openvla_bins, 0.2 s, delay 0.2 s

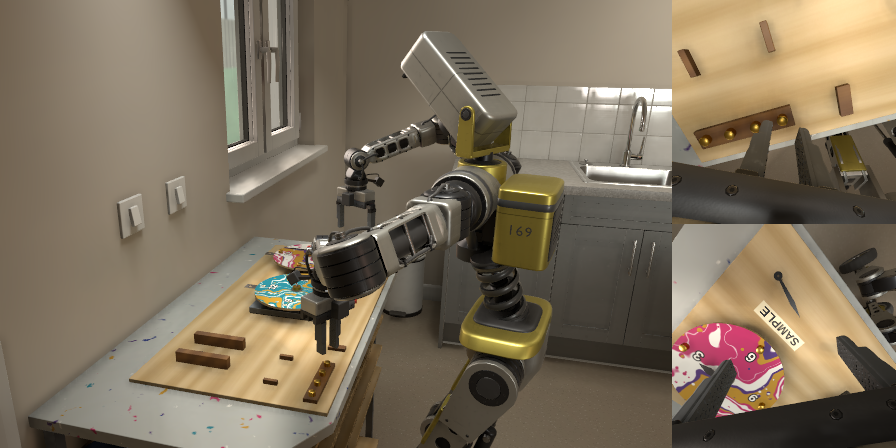R 58 11 1659, -1 95 30, 71 22 -67, 110. L -17 251 1143, -1 95 30, 70 -21 68, 26. Base. Camera 651, 1 -95 -30

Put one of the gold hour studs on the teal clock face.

128 128 128 128 128 128 255 127 140 131 128 128 128 61 128 128 128
